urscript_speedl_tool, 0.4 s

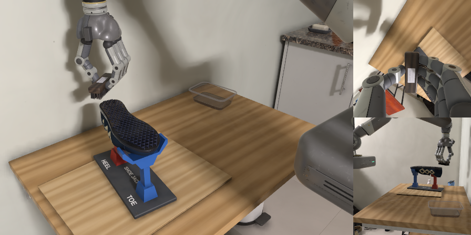R -204 332 819, 0 100 0, 98 0 -21, 28, tips 0 -28 176, 30 23 178, 0 23 177, -30 24 177. Base. Camera 588, 0 49 87, 100 1 0

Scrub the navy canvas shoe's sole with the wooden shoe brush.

speedl(in_tool([-0.043, 0.051, 0.041, -0.01, -0.03, 0.00]), a=5)
rq_move(233)
set_thumb([0.000, 0.000, 0.000])
set_index([0.000, 0.000, 0.000])
set_middle([0.000, 0.000, 0.000])
set_ring([0.000, 0.000, 0.000])
set_base([0.000, 0.000, 0.000])
